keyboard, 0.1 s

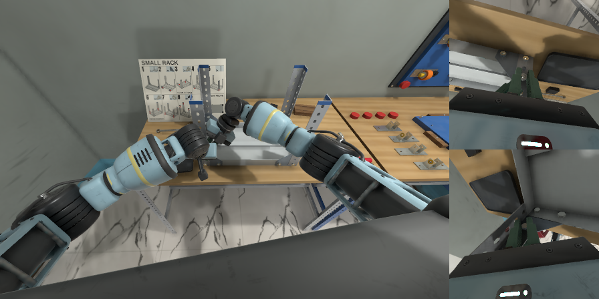R -75 497 431, -58 78 -24, 80 60 0, 12. L -81 501 396, 2 90 44, -100 2 0, 12. Base. Head -10 49. Camera 577, 0 75 66, 100 0 0

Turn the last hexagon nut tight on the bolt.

R> x12 L> j5 x12
